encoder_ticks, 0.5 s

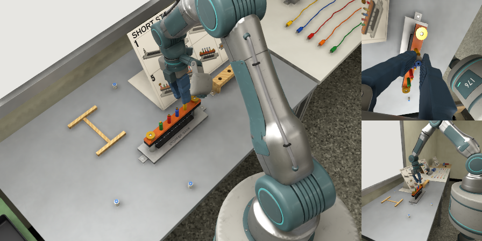R joints 10 40 104 -5 51 -102, 507 -106 147, -25 -3 -97, -96 -9 26, 13. Torso joints 276. Camera -98 416 1187, 43 -36 -82, -64 -77 0
2166,2504,3226,1986,2623,890,13,276

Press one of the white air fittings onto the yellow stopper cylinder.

2168,2511,3231,1983,2610,891,0,276
